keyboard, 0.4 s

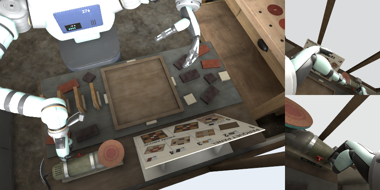R -250 746 86, 3 99 -10, 3 -10 -99, 0, tips 18 37 68, 14 40 105, 6 37 62. L 91 390 304, -66 43 -62, -75 -29 59, 81, tips 13 10 103, 20 -89 104, 5 -89 105. Base. Camera 861, 3 91 41, 100 -3 0

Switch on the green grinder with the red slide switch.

R> f11 w1
